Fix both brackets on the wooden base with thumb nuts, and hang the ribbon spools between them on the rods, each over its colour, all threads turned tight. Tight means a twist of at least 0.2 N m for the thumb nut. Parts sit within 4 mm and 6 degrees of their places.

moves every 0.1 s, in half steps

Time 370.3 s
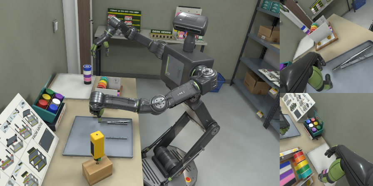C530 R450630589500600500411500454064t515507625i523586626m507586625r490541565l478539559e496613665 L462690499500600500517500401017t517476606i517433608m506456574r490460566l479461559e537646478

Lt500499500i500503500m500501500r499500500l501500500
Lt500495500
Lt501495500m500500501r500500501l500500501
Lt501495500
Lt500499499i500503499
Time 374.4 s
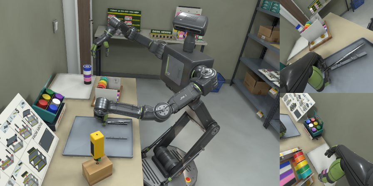C530 R450630589500600499411500454064t515507625i523586626m507586625r490541565l478539559e496613665 L468699501500600500516500401001t517466606i519443608m506457574r490460566l479461560e542654474

Lt501495498i501505497l500500497
Li501505497m500500497r500500497l501500497
Lt501496499i501506498m500500497r500500497l501500497
L504500498t500496499m500500497r500500497
Lm500500497r500500497l500500498
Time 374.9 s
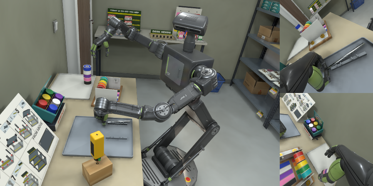C530 R450630589500600499411500454064t515507625i523586626m507586625r490541565l478539559e496613665 L468699501500600500516500401000t518464605i519444607m506456569r490460561l479461555e542654474

Lm500500497r500500497l500500498
Lm500500497l500500498
Lm500500497r500499497l500499498
hold
Lm500500497l500499498
hold
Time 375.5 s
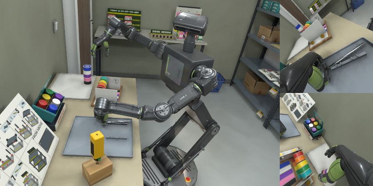C530 R450630589500600499411500454064t515507625i523586626m507586625r490541565l478539559e496613665 L468699501500600500516500401000t518464605i519444608m506456565r490459558l479460552e542654474

Lm500499498r499499499l500499499
hold
hold
L504492498500500504500m500499500r500499499
L506480499499502509500
L508466498500502514500r500498499
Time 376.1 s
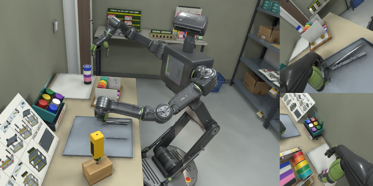C530 R450630589500600500411500454064t515507625i523586626m507586625r490541565l478539559e496613665 L468697501496600499515500401000t518464606i519444608m506455563r490458556l478459551e544655473

L512454500499500521500
L518444505496502524500t500494498i501507497l500499500
L522440507497504527500
L527442513497508527500
L530444517497512527500
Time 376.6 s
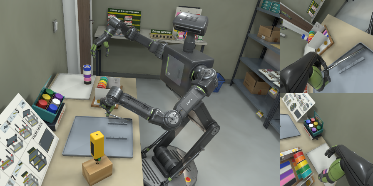C530 R450630589500600499411500454064t515507625i523586626m507586625r490541565l478539559e496613665 L472682503472596497511500401000t517464606i519445608m506455563r490457556l478458551e553658464

L535446520499516528500
L536452521499520528500
L540456519500522526500
L544462517501522524500
L548466514502524523500
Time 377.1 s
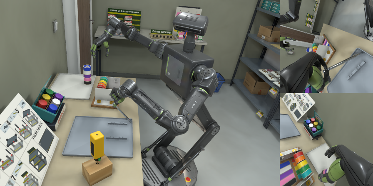C530 R450630589500600499411500454064t515507625i523586626m507586625r490541565l478539559e496613665 L482670508449586504492500400000t517464607i519445608m506455563r490457556l478458551e561661458

L550468511504524524500
L552472505505522525500
L555476500505522525500
L558480495505520525500t501493496
L559484490507518526500
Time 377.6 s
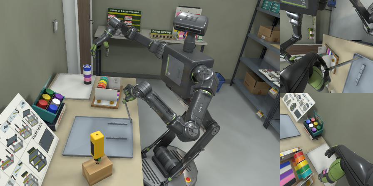C530 R450630589500600499411500454064t515507625i523586626m507586625r490541565l478539559e496613665 L495663509432571519472500404000t517464606i519445609m506455563r490457556l478458551e574665453

L555490485508514524500
L549494484506510520500
L539498487505506515500
L527498491505502510500
L510488492504496505500
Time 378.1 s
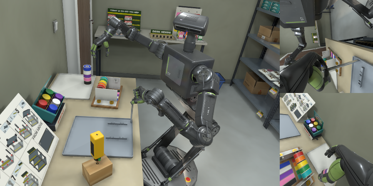C530 R450630588500600499411500454064t515507625i523586626m507586625r490541565l478539559e496613665 L505661506423558527467500406000t517464606i519444609m506455563r490457556l478458551e590670451

L497476493502490501500
L488470490500480500500
L481472485498470499500
L478474483498464499500
L476474482500464500500
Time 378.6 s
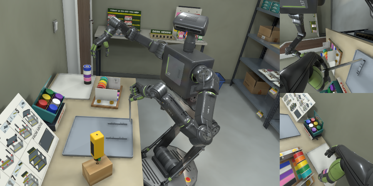C530 R450630588500600500411500454064t515507625i523586626m507586625r490541565l478539559e496613665 L500654502420559507491500400000t517464606i519445609m506455563r490457556l478458551e588667449

L475474484501464503500
L475474484499462502500
L475474484500462500500
L475474484500464500500
L475474484500464500500
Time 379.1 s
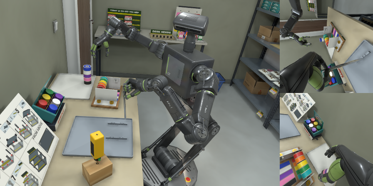C530 R450630588500600500411500454064t515507625i523586626m507586625r490541565l478539559e496613665 L492648496422559480525499403000t517464606i519445609m506455563r490457556l478458551e582664449

L474474481500464500500
L474474481499462502500
L473474483499462502500
L473474483499464502500
L474474481499464502500
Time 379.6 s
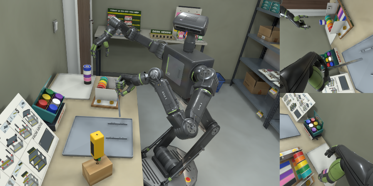C530 R450630589500600500411500454064t515507625i523586626m507586625r490541565l478539559e496613665 L484642490433558454556499417000t517464606i519445609m506455563r490457556l478458551e570660452

L473474483499462502500
L473474483497462501500
L473474483494464501500
L473474483494464501500
L473474480494464501500
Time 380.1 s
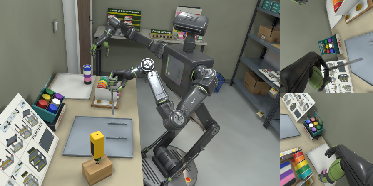C530 R450630589500600500411500454064t515507625i523586626m507586625r490541565l478539559e496613665 L477635485453556432581497442000t517464606i519445609m506455563r490457556l478458551e556653458

L473474480493464503500
L473476483492464502500
L473476483492466502500
L473476480491466503500
L473476480491464503500
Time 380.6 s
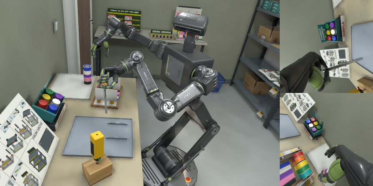C530 R450630589500600500411500454064t515507625i523586626m507586625r490541565l478539559e496613665 L469629479478549416596496472000t517464606i519445609m506455563r490457556l478458551e545645465

L473476480492464502500
L471474482492466502500
L473474480492466502500
L471476479492464502500
L471476479491464503500
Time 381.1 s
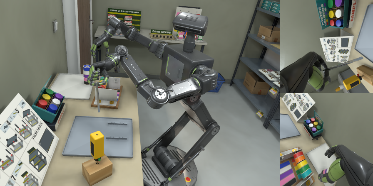C530 R450630589500600500411500454064t515507625i523586626m507586625r490541565l478539559e496613665 L461623473508542410600496507000t517464606i519445609m506455563r490457556l478458551e535634475

L473476480491466503500
L475478479493468503500e475450546
L477478480493472503500e479446544
L482482484494478501500e483454544
L489486488496482502500e488468540
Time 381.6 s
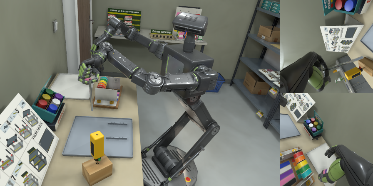C530 R450630589500600500411500454064t515507625i523586626m507586625r490541565l478539559e496613665 L455618468531537412594499533000t517464606i519445609m506455563r490457556l478458551e529621487

L495490492e492478523
hold
hold
hold
hold
